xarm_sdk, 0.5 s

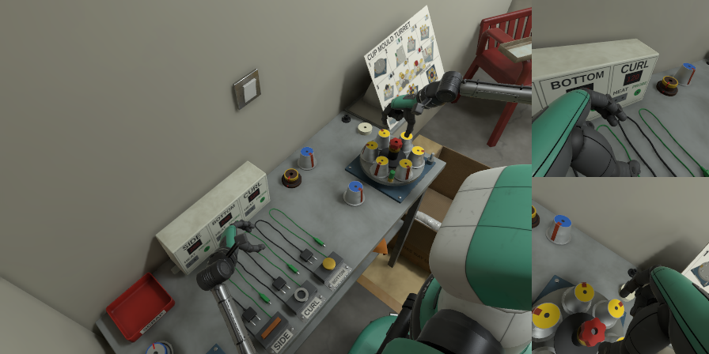R 414 -464 175, 0 5 -100, 99 -16 -1, 44, tips 15 6 125, 15 87 125, 6 43 74, -10 40 66, -21 40 59. L 555 71 103, -25 -66 -71, -94 35 0, 54, tips 15 -12 125, 24 -81 126, 7 -81 125, -10 -40 66, -22 -39 59. Base. Camera 145 384 1000, 45 -43 -78, -77 -63 -10
right.set_servo_cartesian([414.1, -464.2, 175.4, -179.6, -3.0, 80.8])
right.set_gripper_position(389)
right.move_thumb(15.3, 6.2, 124.6)
right.move_index(15.0, 87.1, 125.1)
right.move_middle(6.1, 43.3, 74.0)
right.move_ring(-9.8, 40.3, 66.0)
right.move_little(-21.0, 39.5, 59.2)
left.set_servo_cartesian([555.0, 71.4, 102.7, -179.9, -44.8, -110.8])
left.set_gripper_position(481)
left.move_thumb(15.0, -11.8, 124.6)
left.move_index(23.7, -80.8, 125.6)
left.move_middle(6.7, -81.4, 125.0)
left.move_ring(-10.0, -40.2, 65.7)
left.move_little(-21.6, -39.4, 59.3)
base.move(0.0, 0.0, 0.0)

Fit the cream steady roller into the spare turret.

right.set_servo_cartesian([442.8, -481.8, 177.4, -179.6, -6.5, 59.8])
right.set_gripper_position(391)
right.move_thumb(15.2, 6.0, 124.6)
right.move_index(15.1, 87.4, 125.1)
right.move_middle(6.1, 43.3, 74.1)
right.move_ring(-9.9, 40.3, 65.6)
right.move_little(-20.8, 39.5, 59.3)
left.set_servo_cartesian([554.9, 71.4, 102.5, -179.9, -44.8, -110.8])
left.move_thumb(15.0, -11.1, 124.6)
left.move_index(23.6, -80.9, 125.6)
left.move_ring(-10.1, -40.3, 65.8)
left.move_little(-21.2, -39.7, 58.4)
base.move(-0.1, 0.0, 0.0)
